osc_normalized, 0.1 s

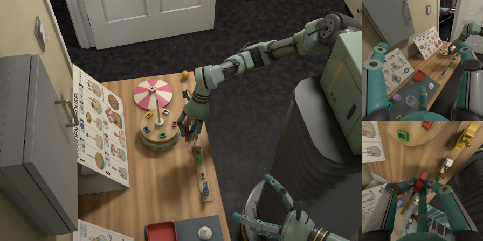R 507 -188 141, 29 31 -90, -94 25 -22, 9, tips 0 -22 150, 7 4 147, -7 4 147. L 424 251 451, 67 -70 -25, -61 -71 34, 142, tips 0 82 147, 71 -41 147, -71 -41 147. Base. Camera 649 609 1406, -8 -56 -82, -99 17 -2

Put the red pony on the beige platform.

[0.044, -0.128, -0.001, 0.007, 0.015, -0.026, 1.00, 0.000, 0.000, 0.000, 0.000, 0.000, 0.000, 0.000, 0.000, 0.000, 0.000, 0.000, 0.000, 0.000, 0.000, 0.000, -1.00, 0.000, 0.000, 0.000, 0.000, 0.000, 0.000, 0.000, 0.000, 0.000, 0.000, 0.000, 0.000]
